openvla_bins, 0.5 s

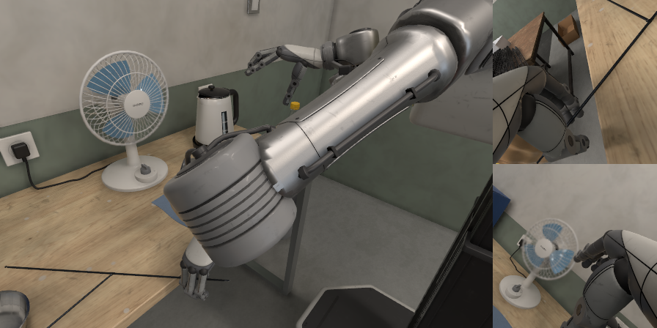R 57 -201 755, -58 61 54, -77 -63 -12, 104, tips 9 -10 133, 25 112 135, 7 113 135, -11 113 131. L -103 260 650, -4 86 51, 41 -46 79, 26, tips 15 -30 134, 25 -72 136, 6 -71 135, -11 -72 131. Camera 550, 4 -86 -51

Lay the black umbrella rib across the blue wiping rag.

128 128 128 128 128 128 255 128 128 128 128 128 128 128 128 128 128 128 128 126 101 112 128 126 127 97 127 134 128 128 122 128 128 122 128 128 122 128
